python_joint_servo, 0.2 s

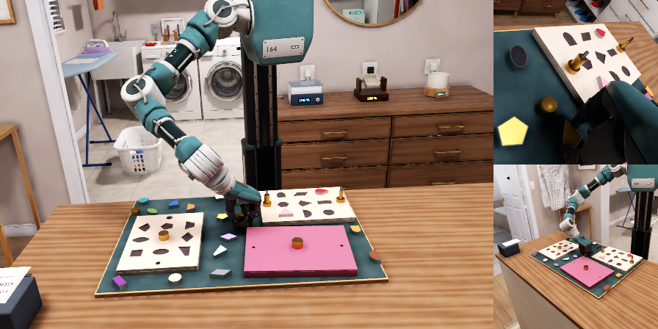R joints 33 51 -54 82 98 -71 -92, 437 -221 909, -1 0 -100, -23 97 0, 12, tips 15 26 124, 15 63 126, 7 44 68, -10 40 60, -21 40 54. Torso joints 884. Base. Camera 1405 -462 1495, -89 24 -39, 27 96 -4
arm.servo_j([0.568, 0.898, -0.937, 1.423, 1.710, -1.238, -1.605])
arm.gripper.move(0.012)
arm.move_thumb(0.015, 0.026, 0.124)
arm.move_index(0.015, 0.063, 0.126)
arm.move_middle(0.007, 0.044, 0.068)
arm.move_ring(-0.010, 0.040, 0.060)
arm.move_little(-0.021, 0.040, 0.054)
torso.move(0.884)
base.move(0.000, 0.000, 0.000)

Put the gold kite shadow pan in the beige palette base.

arm.servo_j([0.568, 0.906, -0.933, 1.437, 1.713, -1.237, -1.590])
arm.gripper.move(0.000)
arm.move_thumb(0.016, 0.037, 0.122)
arm.move_index(0.017, 0.053, 0.123)
arm.move_middle(0.007, 0.044, 0.065)
arm.move_ring(-0.010, 0.040, 0.059)
arm.move_little(-0.021, 0.041, 0.053)
